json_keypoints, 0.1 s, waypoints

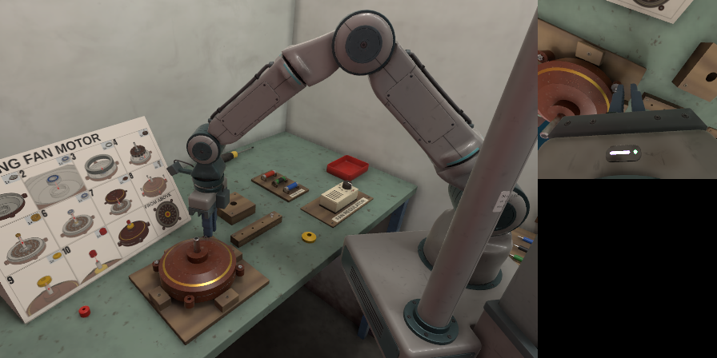R 245 528 62, -1 1 -100, 91 -42 -1, 11. Camera -416 515 590, 85 -16 -51, -16 -99 5
{"arm": {"points": [245.8, 526.4, 182.1, 230.9, 534.1, 62.2, 259.3, 521.1, 61.9]}}

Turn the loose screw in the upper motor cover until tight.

{"arm": {"points": [243.7, 519.9, 181.5, 227.9, 525.8, 61.6, 256.9, 513.0, 61.4]}}
